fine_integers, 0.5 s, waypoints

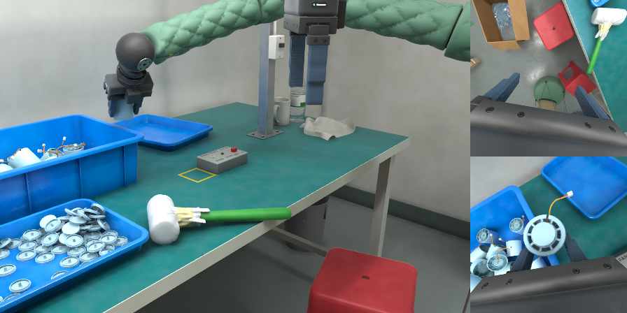R 1041 -388 925, 29 -54 -79, -89 -46 -1, 55. L 681 170 1094, 0 0 -100, 0 -100 0, 110. Camera 811 760 1206, -6 -94 -34, -100 6 1
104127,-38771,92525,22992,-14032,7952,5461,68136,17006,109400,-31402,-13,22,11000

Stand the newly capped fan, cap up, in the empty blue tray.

103178,-58644,92015,19253,-17684,6689,4269,68120,16914,109433,-31392,-13,19,11000
